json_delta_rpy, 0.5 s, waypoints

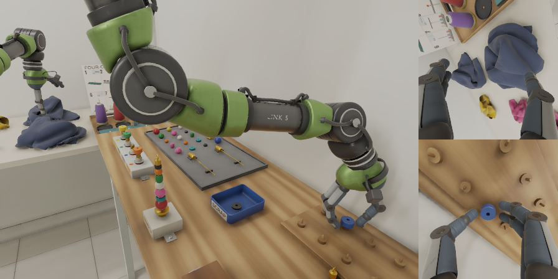R 373 -642 34, 0 1 -100, -30 95 1, 36, tips 0 -27 145, 12 26 146, -12 26 146. L 520 466 149, 49 27 -83, -80 -25 -55, 126, tips 0 75 145, 12 -74 147, -12 -74 147. Base. Camera -157 -542 419, 84 37 -40, 41 -91 1

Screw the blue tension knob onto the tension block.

{"right": {"position": {"x": 0.2, "y": -0.1, "z": 0.2}, "grip": 0.15, "thumb": {"thumb_x": 0.0, "thumb_y": 9.2, "thumb_z": 0.0}, "index": {"index_x": 0.0, "index_y": -9.0, "index_z": 0.0}, "middle": {"middle_x": 0.0, "middle_y": -9.0, "middle_z": 0.0}}, "left": {"position": {"x": 0.0, "y": 0.0, "z": -0.1}, "rotation": {"roll": -0.1, "pitch": 0.0, "yaw": 0.0}}, "base": {"forward": 0.1, "left": 0.1, "turn_left": 0.0}}
